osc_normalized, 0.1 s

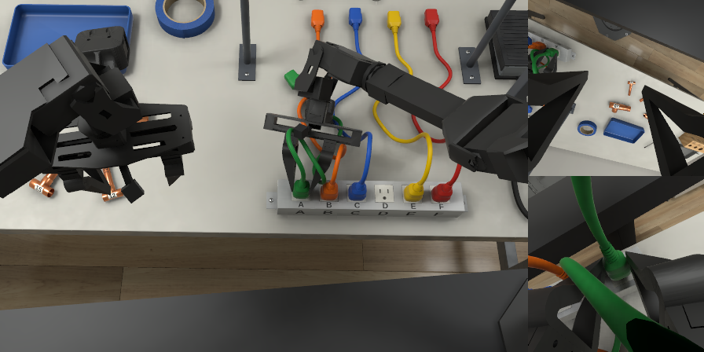R 330 -101 59, -82 24 -51, 31 95 -5, 25. L 266 109 287, -3 -2 -100, -8 100 -2, 66. Camera 35 -15 840, 38 -3 -93, -8 -100 0

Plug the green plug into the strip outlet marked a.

[0.000, 0.000, -0.009, 0.000, 0.000, 0.000, 0.37, 0.000, 0.000, 0.000, 0.000, 0.000, 0.000, -1.00]
